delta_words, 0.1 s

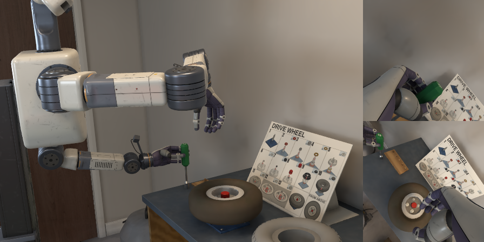R 47 370 1421, -23 94 -25, 65 34 68, 39, tips 15 19 125, 21 74 126, 4 74 126, -12 74 122, -28 76 109. L -22 568 1769, 92 -1 -40, -40 5 -92, 24, tips 15 -29 124, 20 -67 125, 4 -67 125, -13 -66 121, -28 -64 109. Base. Camera 1562, -1 24 97, 100 6 0

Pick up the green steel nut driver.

R open 1t500500500i500500499m500500500r500500500l500500500 L right 0 close 13t501500500i500501500m500501500r500501500l500500500 B500500500
